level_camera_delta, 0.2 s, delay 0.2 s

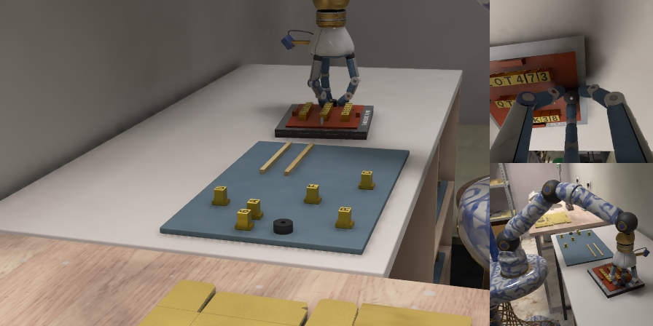R 164 360 1533, 0 100 0, 75 0 66, 25, tips 0 -20 147, 18 11 147, -18 11 147. Base. Camera 395, -1 31 95, 100 3 0

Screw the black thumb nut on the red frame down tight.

R500501500500500500480t500513495i485492493m515491493 B500500500
